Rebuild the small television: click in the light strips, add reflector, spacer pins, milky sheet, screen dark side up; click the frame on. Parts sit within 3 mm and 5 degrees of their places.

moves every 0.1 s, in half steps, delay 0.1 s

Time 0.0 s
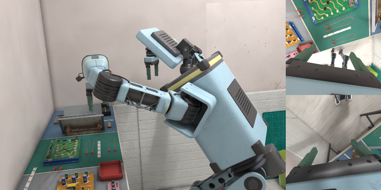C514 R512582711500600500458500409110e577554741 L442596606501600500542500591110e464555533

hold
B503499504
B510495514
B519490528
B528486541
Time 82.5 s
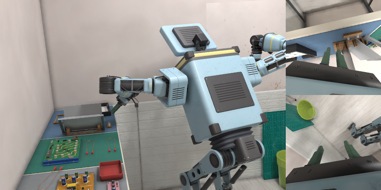C514 R687594757500600500466500406067e722553690 L444638716429569485489468406019e448581661

L505510411526478488500
L502512421526478488500
L502510441525478490500
L501508461522480491500
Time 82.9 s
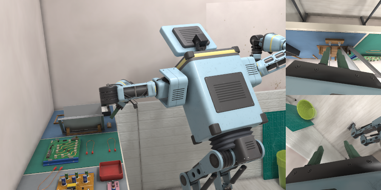C514 R687594756500600500466500406067e722553690 L444640696439579490505491401023e453589629

L501506480517486493500
L501504494512490494500
L500502500505494498500
hold
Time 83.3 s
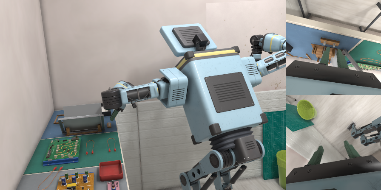C514 R687594757500600500466500406067e722553690 L445641694443582492513500401023e456591624

hold
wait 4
L495516497500500500497
L491530496500500500495
L488530497
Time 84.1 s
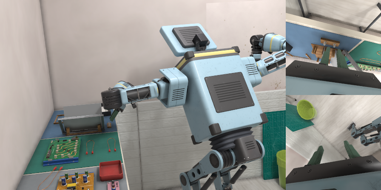C514 R687594757500600500466500406067e722553690 L444642694443582492513500401020e456591624

L488524497
L488520497
L488516497
L494510499
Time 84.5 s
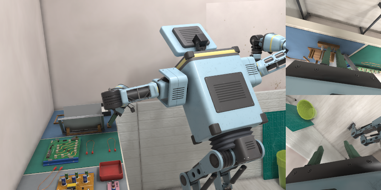C514 R687594757500600500466500406067e722553690 L441648693443582492514500401018e456591623

L496506500500500500482
hold
hold
hold
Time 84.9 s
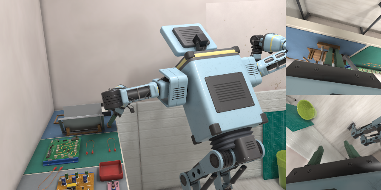C514 R687594757500600500466500406067e722553690 L441649693443582492513500401006e456591623

hold
hold
L496482505501498498500
L493460514503494495500
L489450541507486490500
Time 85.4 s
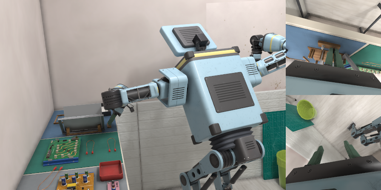C514 R687594757500600500466500406067e722553690 L440646694444583492514500401006e456591623

L484454566509478486500
L476458584510474485500
L469462589512474484500
Re500500500 L463470591511478485500e481460586
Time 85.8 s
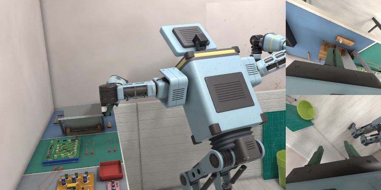C514 R687594757500600500466500406067e722553690 L436637709455589489531504405006e451586636

L458476593508484488500e487458591
L453480593505490494500e494464588
L452490592504494497500
L449496593502498501500
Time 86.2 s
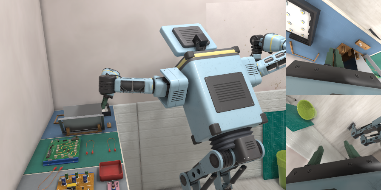C514 R687594757500600500466500406067e722553690 L427632729464593489542506409006e448578655

L447502592498504504500
L445508591497512507500
L445516591495516511500
L448522590492520516500e531506603
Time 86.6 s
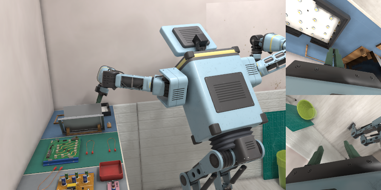C514 R687594757500600500466500406067e722553690 L416632750461592489538505408006e451575677

L452530590491524518500
L463536582489528519500
L475542570489526519500
L487538551490520515500
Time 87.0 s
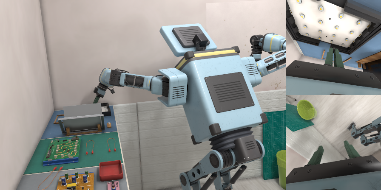C514 R687594757500600500466500406067e722553690 L407639769449585491521502402006e459579699

L497532534494512508500
L501520516498506504500
hold
hold
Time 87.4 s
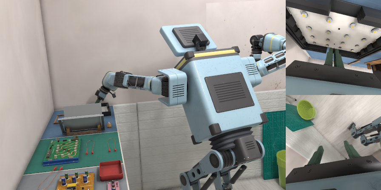C514 R687594757500600500466500406067e722553690 L406644775443582492514500401006e464584709

hold
hold
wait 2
L500504500
L500508500
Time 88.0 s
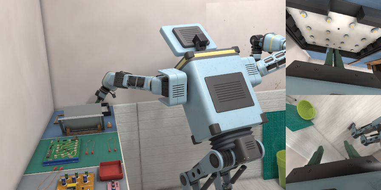C514 R687594757500600500466500406067e722553690 L406645775443582492514500401006e464584708

L502510501
L502510501
L500510500
L500510500
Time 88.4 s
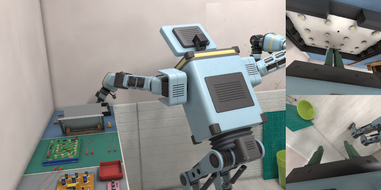C514 R687594757500600500466500406067e722553690 L407647775443582492514500401006e464585709

L500510500
L500510500
L500510500
L500500500
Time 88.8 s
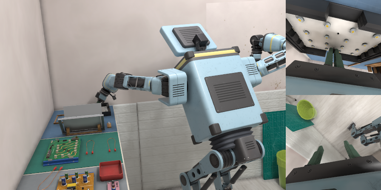C514 R687594756500600500466500406067e722553690 L407648775443582492514500401006e464586709

hold
hold
hold
hold
hold
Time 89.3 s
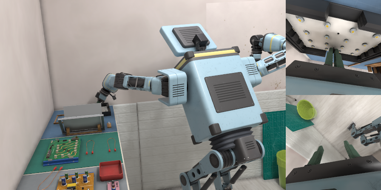C514 R687594757500600500466500406067e722553690 L407648775443582492514500401006e464586709

L498494499
L499490497
L501492498
hold
hold
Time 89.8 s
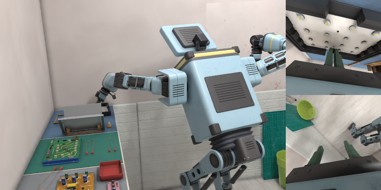C514 R687594757500600500466500406067e722553690 L407647775443582492514500401006e464585708

L499500502
hold
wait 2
L500502500
L501506503
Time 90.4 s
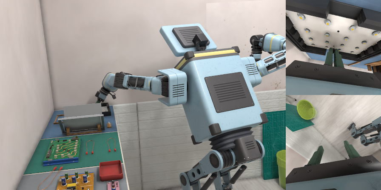C514 R687594757500600500466500406067e722553690 L406647775443582492514500401006e464585708

L501510503
L500510500
L500510500
L500510500
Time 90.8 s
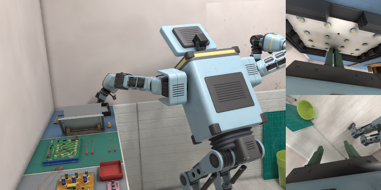C514 R687594757500600500466500406067e722553690 L407648775443582492514500401006e464586709

L500508500
L500500500
hold
hold
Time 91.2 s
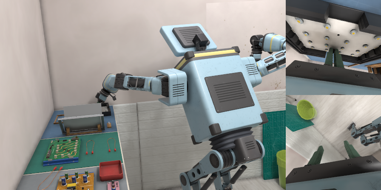C514 R687594757500600500466500406067e722553690 L407649775443582492514500401006e464587709

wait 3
L500510500
L500518500
L500526500
L500530500
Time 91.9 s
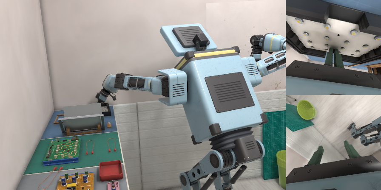C514 R687594756500600500466500406067e722553690 L407649775443582493514501401006e465587709

L500532500
L500530500
L500516500
L500504500
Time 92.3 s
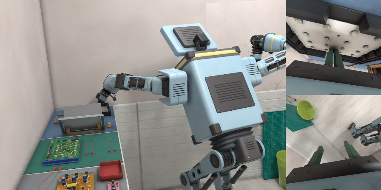C514 R687594756500600500466500406067e722553690 L407649775442581493514501401006e465587710

L500500500
hold
hold
L500500500500500500510
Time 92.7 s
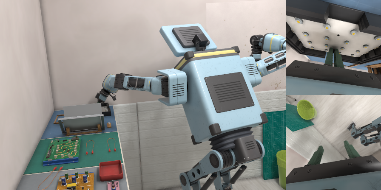C514 R687594757500600500466500406067e722553690 L407649775443582492514500401006e464587709

L500500500500500500509
hold
hold
L504488500
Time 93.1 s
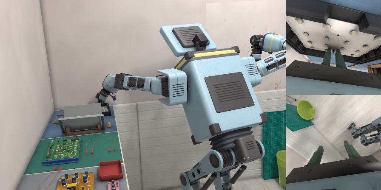C514 R687594757500600500466500406067e722553690 L407649775443582493514500401015e464587709

L516466499
L516452481
L508452446
L507464417498498495503
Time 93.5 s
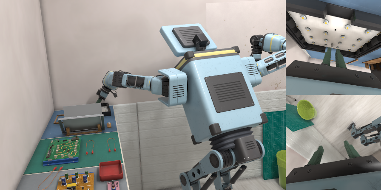C514 R687594757500600500466500406067e722553690 L409642772443582493513500401015e462582705

L517478404497498488500
L532490400498496486500
L543496401498496486500e471490398
L549502402499496488500e479496401
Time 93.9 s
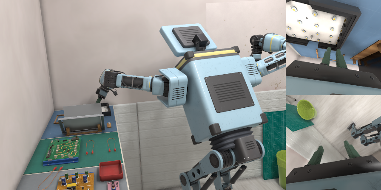C514 R687594757500600500466500406067e722553690 L414637751449586491515498401018e452577684

L550506404499498493500e485504402
L552510405497500496503
L555512409497500501500
L558512410500500504504
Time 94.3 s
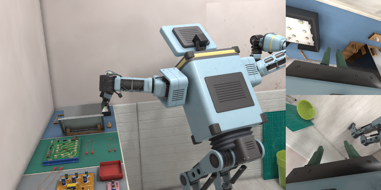C514 R687594757500600500466500406067e722553690 L425638730453587490516497401021e448578662

L559514413501502507500
L558514415500502509500
L557516418500502509500
L547514434500502509500
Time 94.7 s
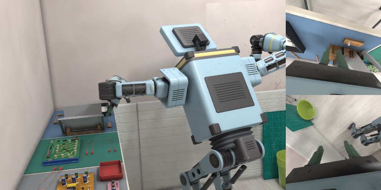C514 R687594757500600500466500406067e722553690 L437640711447584491514499401023e449584643

L536510453499502506500
L522506473
L510504489499500502500
hold
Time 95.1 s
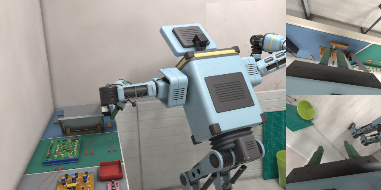C514 R687594757500600500466500406067e722553690 L444642702443582493513500401023e452588634

hold
hold
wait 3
L492512498500500500497
L483524499500500500496
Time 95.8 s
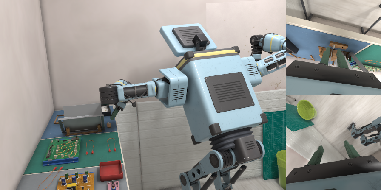C514 R687594757500600500466500406067e722553690 L444643702443582492513500401023e452588634

L481526498
L484520497
L488518497
L489516499
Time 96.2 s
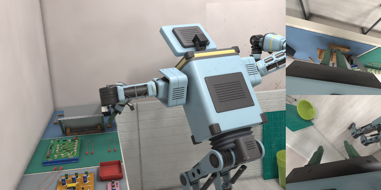C514 R687594757500600500466500406067e722553690 L440648702443582492513500401019e452588633

hold
L496506500500500500481
hold
L498506499
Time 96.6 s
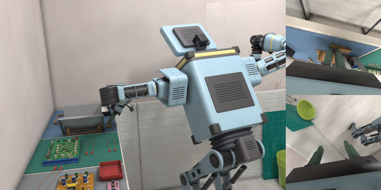C514 R687594757500600500466500406067e722553690 L439649702443582492513500401007e452588633

hold
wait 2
L495486506
L488470516500498500500
L471468546499494502500
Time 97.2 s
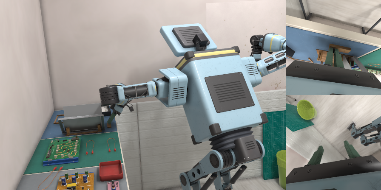C514 R687594757500600500466500406067e722553690 L439648702443582492513499401006e452588633

Re500500500 L463484569496492503500e478470583
L461488586496490503500
L463484591496488503500
L469484592497488501500
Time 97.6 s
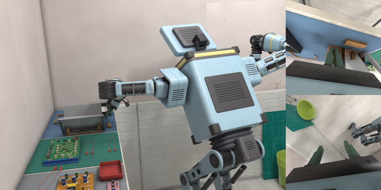C514 R687594757500600500466500406067e722553690 L432643716443581487519498402006e448583649

L473484594497492501500e506474609
L475484594497494501500
L479482596499496502500
L482486598501500503500
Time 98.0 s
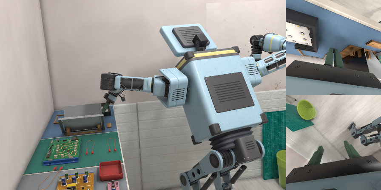C514 R687594757500600500466500406067e722553690 L426640736444580480526495404006e449577672

L484490599502504501500
L487498602504508500500
L489506601505514498500e535502581
L492518596505518498500
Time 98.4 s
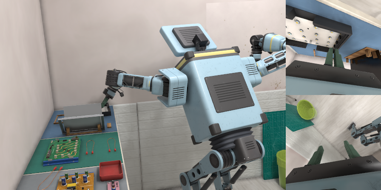C514 R687594757500600500466500406067e722553690 L423638758443580482525496403006e455577693

L494526586507518499500
L498532561505512498500
L499526535
L498516514502502501500
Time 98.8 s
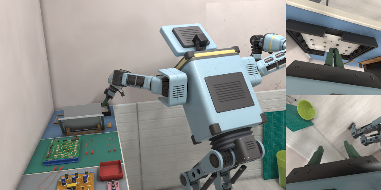C514 R687594757500600500466500406067e722553690 L422643777443582491514499401006e463581706

hold
hold
L501500498
hold
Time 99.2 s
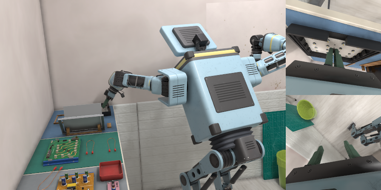C514 R687594757500600500466500406067e722553690 L422645778443582493513500401006e464582708

L500500500
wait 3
L501504498
L501510498
L501512498
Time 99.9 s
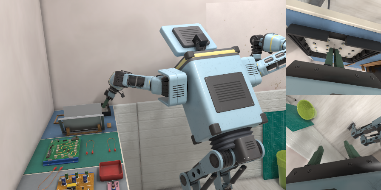C514 R687594757500600500466500406067e722553690 L422646778443582493513500401006e464583708

L501510498
L501510498
L500510500
L500508500
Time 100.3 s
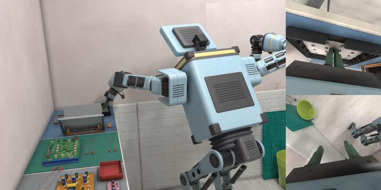C514 R687594757500600500466500406067e722553690 L422648778443582492513500401006e464584708

L500508500
L500508500
L500500500
hold
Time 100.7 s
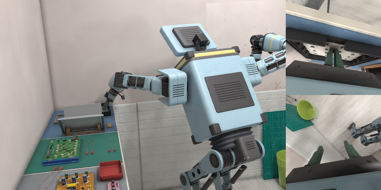C514 R687594756500600500466500406067e722553690 L422649778443582493513500401006e464584708

hold
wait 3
L500510500
L500518500
L500526500
